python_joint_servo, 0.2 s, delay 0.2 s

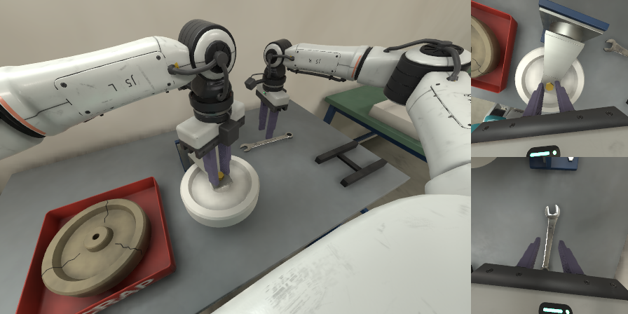R joints 101 52 -105 73 -81 86 -62, 543 -386 62, 0 1 -100, 99 -14 0, 48. L joints 99 -10 -84 76 -82 97 -69, 384 -127 131, 0 0 -100, 41 -91 0, 29. Torso joints 330. Base. Head -29 46. Camera 141 -39 451, 62 -33 -71, -48 -88 0
right.servo_j([1.760, 0.901, -1.830, 1.272, -1.419, 1.497, -1.082])
right.gripper.move(0.048)
left.servo_j([1.729, -0.171, -1.467, 1.330, -1.438, 1.685, -1.202])
left.gripper.move(0.029)
torso.move(0.330)
base.move(0.000, 0.000, 0.000)
head.move(-0.497, 0.795)

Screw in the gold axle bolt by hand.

left.servo_j([1.762, -0.166, -1.502, 1.336, -1.401, 1.651, -0.243])
